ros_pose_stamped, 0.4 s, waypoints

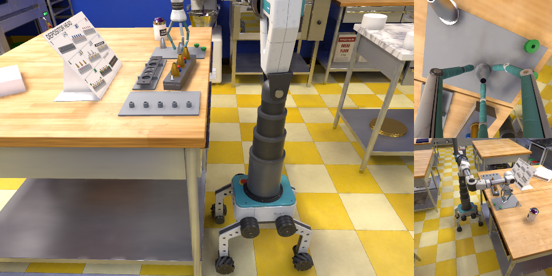R 398 -587 937, 0 0 -100, -97 23 0, 52, tips 0 -32 200, 28 16 200, -28 17 200. Base. Camera 306 1061 1438, -2 -83 -56, -100 4 -2
pose: {position: {x: 0.3984, y: -0.5874, z: 0.9365}, orientation: {x: 0.619, y: -0.785, z: -0.002, w: 0.000}}
gripper: {position: 0.0521}
thumb: {thumb_x: 0.0000, thumb_y: -0.0324, thumb_z: 0.1995}
index: {index_x: 0.0280, index_y: 0.0164, index_z: 0.1995}
middle: {middle_x: -0.0280, middle_y: 0.0165, middle_z: 0.1997}
base: {forward: 0.0000, left: 0.0000, turn_left: 0.000}

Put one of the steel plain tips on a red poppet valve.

pose: {position: {x: 0.3982, y: -0.5874, z: 0.9262}, orientation: {x: 0.619, y: -0.785, z: -0.001, w: -0.001}}
gripper: {position: 0.0522}
thumb: {thumb_x: 0.0000, thumb_y: -0.0325, thumb_z: 0.1995}
index: {index_x: 0.0281, index_y: 0.0165, index_z: 0.1995}
middle: {middle_x: -0.0277, middle_y: 0.0167, middle_z: 0.1996}
base: {forward: 0.0000, left: -0.0002, turn_left: 0.000}
